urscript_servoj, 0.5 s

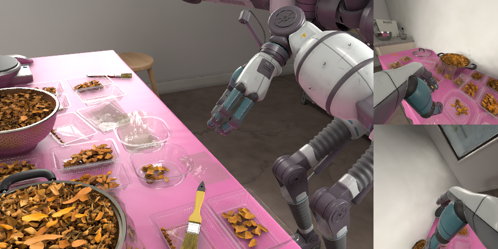R joints 115 62 -46 143 33 -115 148, 652 -298 1195, 91 20 -36, 21 -98 0, 119, tips 21 -14 152, 30 130 154, 6 130 155. L joints 106 49 -66 139 36 -115 138, 663 156 929, 49 -27 -83, -52 -85 -3, 39, tips 21 -28 153, 30 -87 154, 6 -88 154. Torso joints 278. Camera 1079 800 1330, -41 -77 -49, -90 44 5
servoj([2.0083, 1.0856, -0.8066, 2.4951, 0.5792, -2.0113, 2.5787]) # right
rq_move(0) # right
set_thumb([0.021, -0.014, 0.152]) # right
set_index([0.030, 0.130, 0.154]) # right
set_middle([0.006, 0.130, 0.155]) # right
servoj([1.8541, 0.8513, -1.1517, 2.4248, 0.6212, -2.0092, 2.4008]) # left
rq_move(172) # left
set_thumb([0.021, -0.028, 0.153]) # left
set_index([0.030, -0.087, 0.154]) # left
set_middle([0.006, -0.088, 0.154]) # left
set_torso([0.278])

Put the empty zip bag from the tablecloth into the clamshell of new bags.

servoj([2.0073, 1.0857, -0.8066, 2.4942, 0.5795, -2.0092, 2.5788]) # right
servoj([2.2158, 0.7371, -1.5517, 2.3129, 0.9940, -2.0136, 2.5801]) # left
rq_move(173) # left
set_thumb([0.022, -0.028, 0.153]) # left
set_index([0.030, -0.088, 0.154]) # left
